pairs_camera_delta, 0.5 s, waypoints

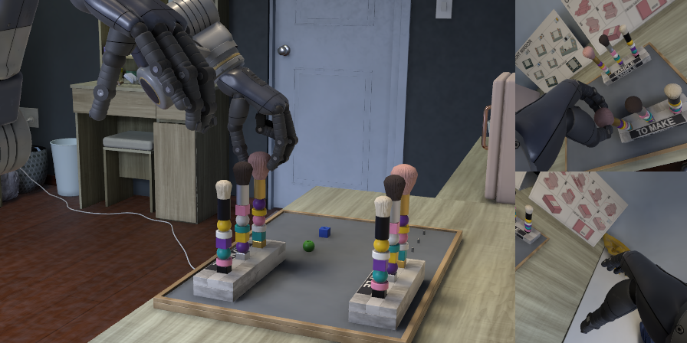R -103 -57 707, -1 98 22, 92 9 -37, 96, tips 15 -12 123, 21 106 124, 4 106 125, -13 107 122, -28 104 102. L 3 -18 1093, 0 97 23, -96 -7 28, 26, tips 16 -26 124, 24 -67 125, 7 -67 125, -10 -40 59, -21 -40 54. Base. Camera 1198, 1 -98 -22

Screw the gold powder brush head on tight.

R: position x=+1 y=+0 z=+1 | L: position x=-1 y=+1 z=+2 rotation rx=-0.2 ry=+57.7 rz=+13.4 grip=-15 thumb thumb_x=+1 thumb_y=-13 thumb_z=-3 index index_x=-1 index_y=+7 index_z=-2 middle middle_x=+0 middle_y=+7 middle_z=-2 ring ring_x=-1 ring_y=-2 ring_z=-3 little little_x=+0 little_y=-1 little_z=-2 | base forward=+0 left=+0 turn_left=+0.0
